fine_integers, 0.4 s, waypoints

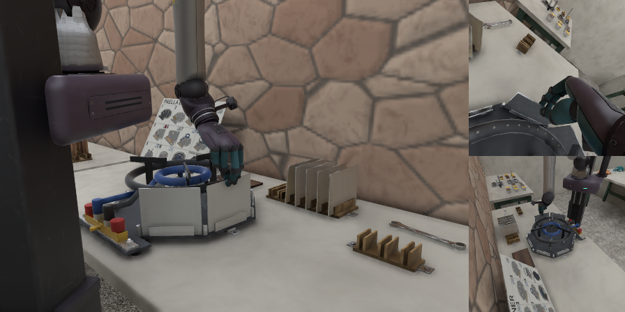R 344 -187 948, -3 -3 -100, -64 -77 4, 0, tips 14 40 124, 24 53 125, 5 54 125, -10 43 56, -22 42 51. Base. Camera -470 -367 1189, 96 20 -22, 20 -98 -2
34407,-18698,94804,29230,-10492,-300,0,1437,4046,12434,2364,5260,12473,522,5396,12495,-1008,4341,5559,-2212,4170,5069,0,0,0

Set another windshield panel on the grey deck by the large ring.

34398,-18698,94276,29225,-10493,-279,0,1528,4050,12426,2360,5246,12564,522,5283,12479,-1037,4279,5583,-2165,4175,5102,20,6,2
